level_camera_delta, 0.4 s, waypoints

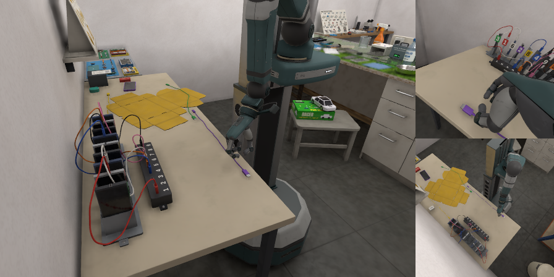R 113 499 710, 19 94 -27, -89 5 -45, 7, tips 18 31 107, 18 63 108, 6 43 74. Base. Camera 556, 0 51 86, 100 0 0

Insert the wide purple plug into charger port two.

R509562500500498500500t500500500i500499500m500500500 B500500500
